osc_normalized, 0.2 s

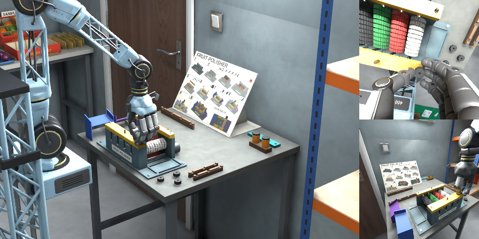R 397 -108 141, -1 1 -100, 16 -99 -1, 21, tips 0 -22 176, 30 13 176, 0 22 179, -30 13 176. Base. Camera -761 -1801 1104, 57 72 -40, 78 -62 0

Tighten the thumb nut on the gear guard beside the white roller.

[-0.002, 0.004, -0.001, -0.002, 0.008, -0.504, 0.92, 0.000, 0.000, 0.000, 0.000, 0.000, 0.000, 0.000, 0.000, 0.000, 0.000, 0.000, 0.000, 0.000, 0.000, 0.000]
